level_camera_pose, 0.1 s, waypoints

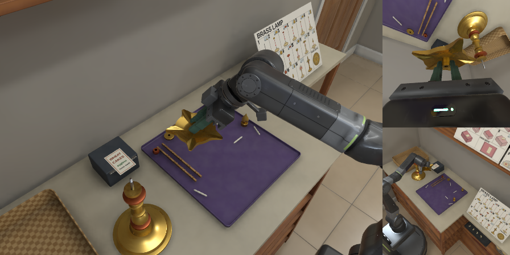R 17 540 529, -61 79 7, -11 0 -99, 20. Base. Camera 835, 1 72 69, 100 -1 0
R504635382439579507489500401020 B500500500

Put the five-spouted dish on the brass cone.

R500630378439579507489500401000
